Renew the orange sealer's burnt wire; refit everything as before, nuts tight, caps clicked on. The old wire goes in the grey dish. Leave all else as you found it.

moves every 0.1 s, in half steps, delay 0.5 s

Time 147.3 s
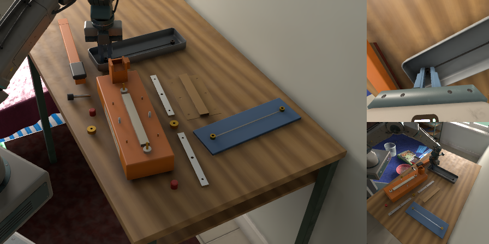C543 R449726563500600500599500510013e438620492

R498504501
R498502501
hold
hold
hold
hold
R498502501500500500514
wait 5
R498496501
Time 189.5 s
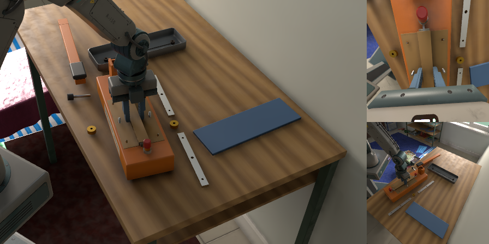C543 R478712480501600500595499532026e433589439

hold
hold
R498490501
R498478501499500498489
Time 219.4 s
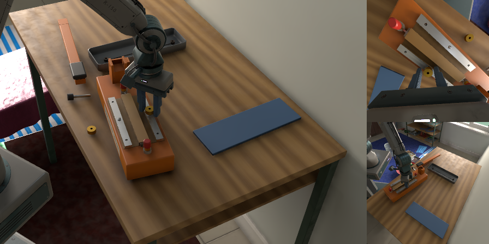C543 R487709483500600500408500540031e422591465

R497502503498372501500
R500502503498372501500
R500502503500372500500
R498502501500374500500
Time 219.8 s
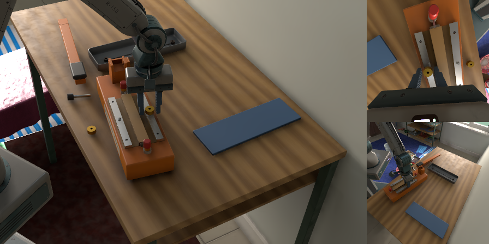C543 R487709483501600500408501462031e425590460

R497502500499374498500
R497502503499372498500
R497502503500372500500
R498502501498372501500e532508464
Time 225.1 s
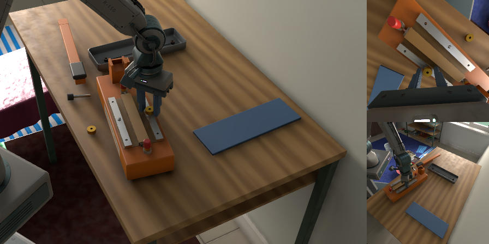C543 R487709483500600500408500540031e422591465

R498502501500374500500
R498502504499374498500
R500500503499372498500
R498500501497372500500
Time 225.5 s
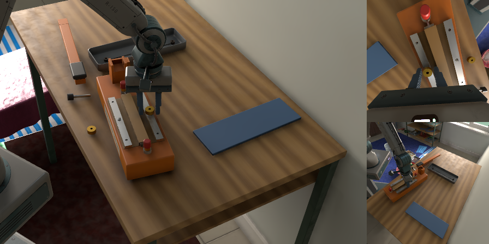C543 R487709483500600500404500472031e425590460

R498502501498372501500
R498502501498372501500
R498502501500372500500
R497502503499374498500e530508464
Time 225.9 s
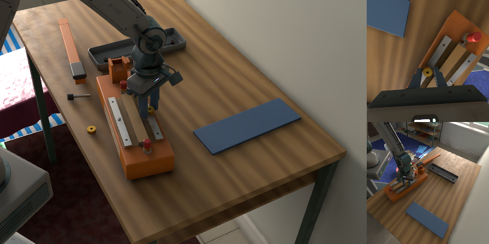C543 R487709483501600500472501404031e428590454

R497502503499374498500
R498502501500372500500
R498502501500372500500
R498502501499372498500
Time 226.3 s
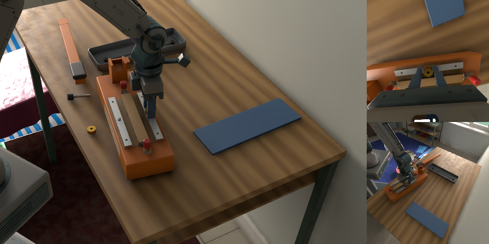C543 R487709483500600500548500412031e431590449

R498502501499372498500
R498502501499374498500
R498502501499382498500
R497502503500402500500
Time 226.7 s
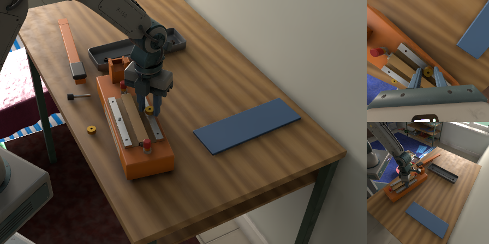C543 R487709483500600500600500493031e435591443

R497502503500430500469
R498502501500464500500
hold
hold
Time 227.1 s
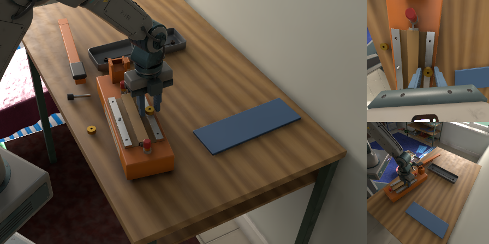C543 R487709483501600500576499565031e438592437

R498504501500520500500
R498504501500564500500
R498504501500606500500
R498504501500624500500
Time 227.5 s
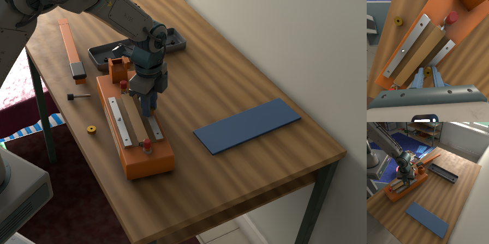C543 R487709483500600500543500590021e440593435

R498504501500628500500
R498504501501628502500
R497504500501628502500e497502518
R497504500501628502500
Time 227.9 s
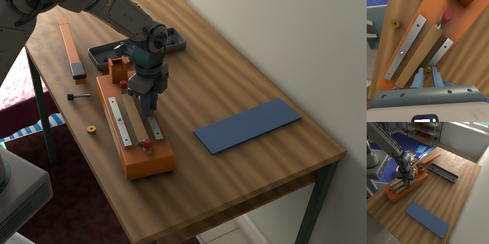C543 R487709483501600500574499567021e438592438

R497504500501628502500
R496504501501628502500
R496504501501628502500
R496504501501628502500
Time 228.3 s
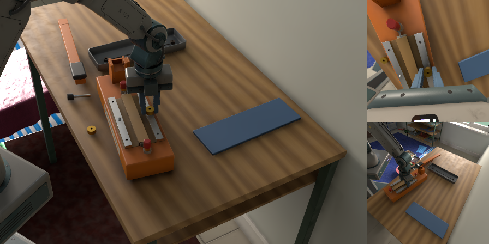C543 R487709483501600500599499484021e434591444

R496504501501628502500
R496504501501628502500
R494504502501626502500
R494504502503626500500e502506517
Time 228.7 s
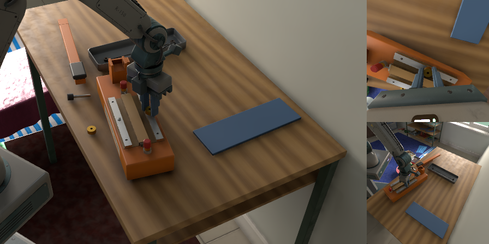C543 R488709483501600500550499413021e431590450

R494504502503628500500
R495504504503628500500
R495504504502628499500
R495504504502628499500
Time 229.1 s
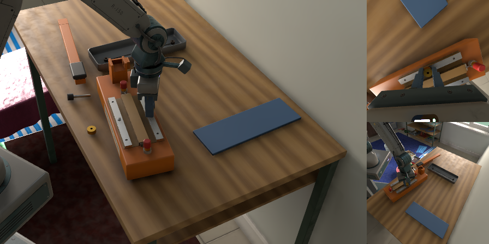C543 R488709483501600499474500403021e427590456

R497504503502620499500
R497504503502598499500
R498504504502570499500
R498504504502536499500
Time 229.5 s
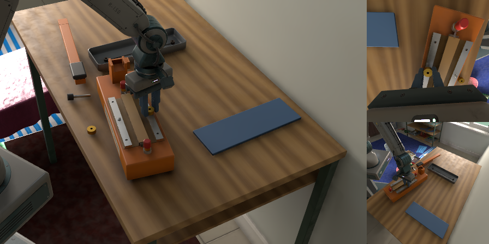C543 R487709483500600500409500459021e425591460

hold
hold
R498504504502498499510
hold
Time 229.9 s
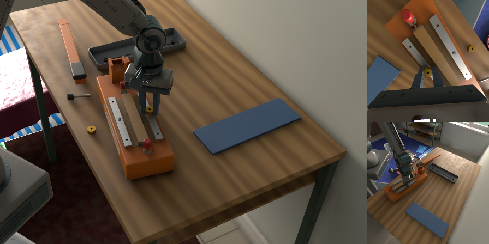C543 R487709483500600500406500534021e422592466

hold
R498502501500500500500
R498500501500496500500
R498502501500460500500
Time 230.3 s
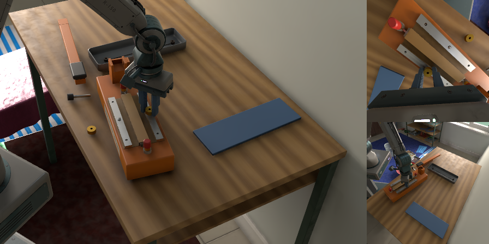C543 R487709483500600500410500543030e422592466

R497502503499412498500
R497502500497382500500
R498500501497374500500
R498500501500372500500
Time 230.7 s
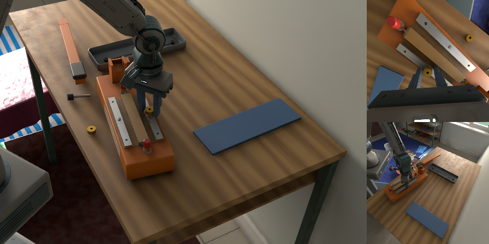C543 R487709483500600500409500541031e422592466

R498502501500372500500e533500461
R498502501500372500500
R500502503498372501500
R497502503497372500500
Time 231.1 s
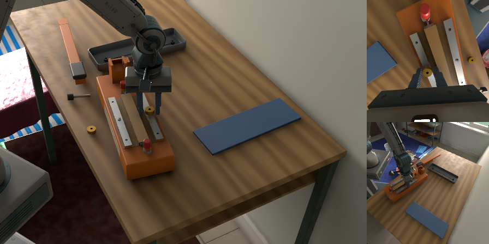C543 R487709483501600500407500462031e424591461

R497502503499374498500
R498502501500374500500
R498502501500372500500
R498502501498372501500
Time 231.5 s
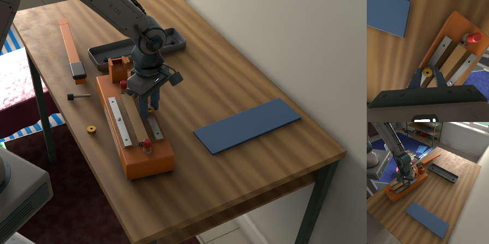C543 R487709483500600500472500404031e428590455

R497502503499372498500
R498502501499372498500
R498502501499372498500
R498502501500374500500
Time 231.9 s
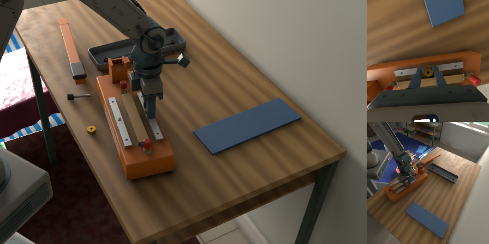C543 R487709483500600500547500412031e431590450

R498502501500374500500e534514460
R498502501499372498500
R498502501499374498500
R497502503499390498500
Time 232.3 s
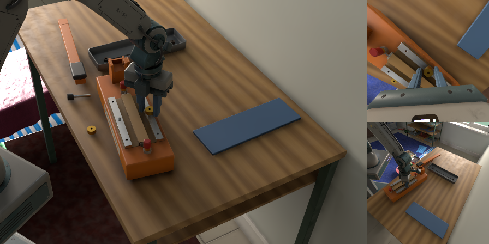C543 R487709483501600500598499482031e434591444

R498502501500414500469
R498502501500448500500
hold
hold
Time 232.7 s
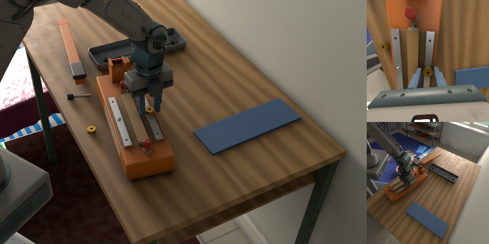C543 R487709483500600500576500565031e438592438

R498502501500504500500
R498502501500540500500
R498502501500588500500
R498502501500618500500
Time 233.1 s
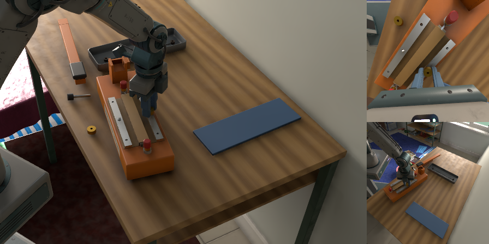C543 R487709483500600500543500590021e440593435

R498502501500626500500
R498502501500628500500
R498502501500628500500
R496504501501628502500e497502518
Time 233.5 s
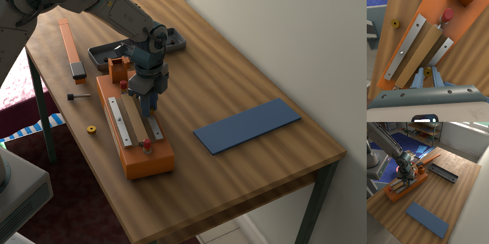C543 R487709483500600500574499567021e439592437

R496504501501628502500
R496504501501628502500
R496504501501628502500
R496504501501628502500
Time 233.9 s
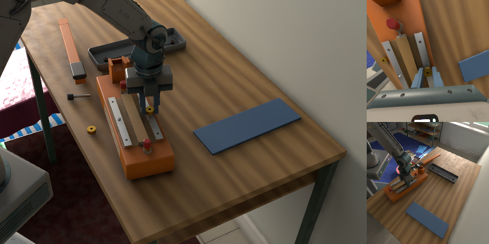C543 R487709483501600500600499496021e434591444

R496504501501628502500
R496504501501626502500
R496504501501626502500
R496504501503628500500
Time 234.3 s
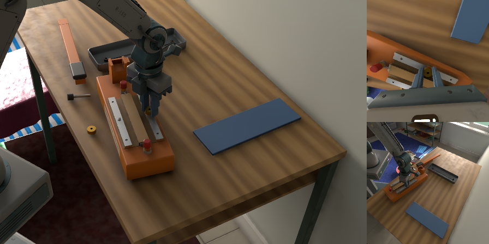C543 R487709483501600500549500413021e431590449

R496504501503628500500e500506518
R497504503502628499500
R497504503502628499500
R497504503502628499500
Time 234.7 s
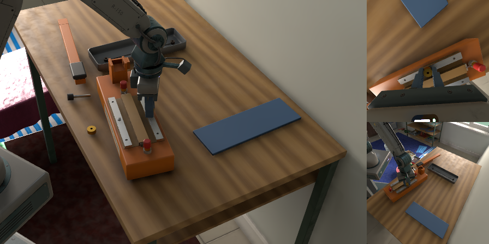C543 R487709483501600500474500403021e428590455

R497504503502626499500
R497504503502608499500
R497504503502586499500
R497504503502552499500
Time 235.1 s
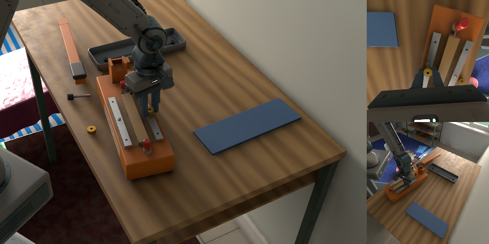C543 R487709483500600500404500470021e425591460

R497502503500522500500
R497502503500504500500
hold
hold
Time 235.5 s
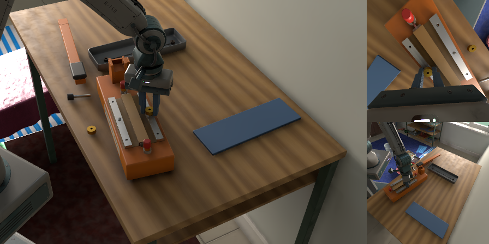C543 R487709483500600500406500534021e422592466

R497502503500500500510
hold
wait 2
R498502501500480500500
R498502501500436500500e527500476
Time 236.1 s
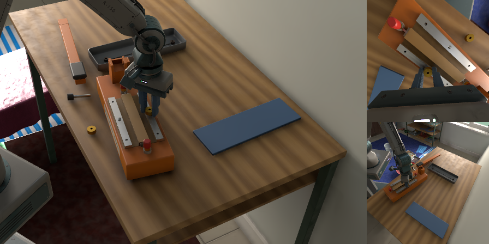C543 R487709483500600500410500543021e421592466

R498502501500394500500
R500502500499376498500
R498502501499372498500
R497500503497372500500
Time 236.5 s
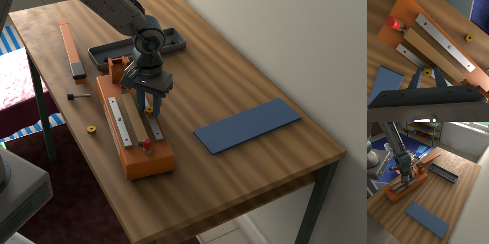C543 R487709483500600500408500539031e422592466

R498500501498372501500
R500502503498372501500
R498502501500374500500
R497502503500374500500
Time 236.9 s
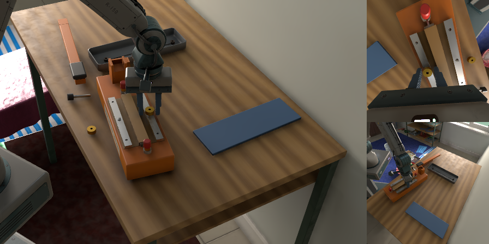C543 R487710483501600500404501473031e425590460

R497502503500372500500
R498502501499372498500
R498502501499372498500
R498502501499374498500e531508463
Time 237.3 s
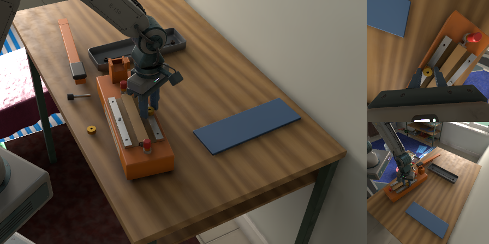C543 R487709483500600500462500408031e428590455

R498502501498374501500
R498502501498372501500
R497502503499372498500
R498502501499372498500
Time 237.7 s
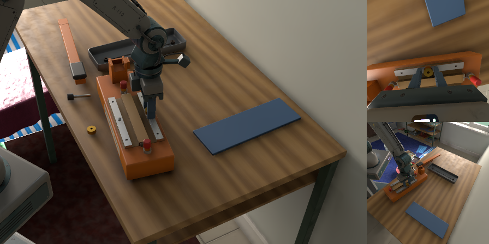C543 R487709483501600500557500418031e431590449

R498502501499372498500
R500502503500372500500
R497502503500382500500
R498502501500402500500
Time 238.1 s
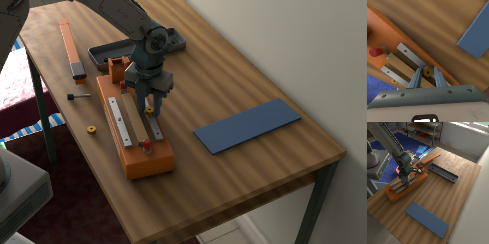C543 R487709483500600500598500482031e435591443

R498502501499430498469
R498502501500464500500
hold
hold
